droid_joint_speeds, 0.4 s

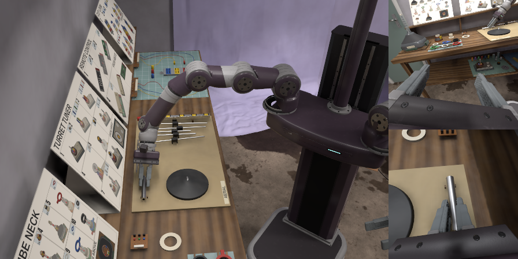R joints 47 81 -8 71 61 46 38, 527 -484 35, 55 33 -77, 67 -73 16, 17. L joints 68 62 18 111 -112 -73 148, 314 293 113, 67 -71 -22, -73 -59 -35, 94. Torso joints 706. Base. Camera 1255 293 1075, -64 -48 -60, -60 80 1

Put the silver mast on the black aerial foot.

[-0.12, -0.67, 0.14, 0.77, -0.09, -0.45, -0.34, 1.00, 0.00, 0.00, 0.00, 0.00, 0.00, 0.00, 0.00, 0.00, 0.000, 0.000, 0.000, 0.000]
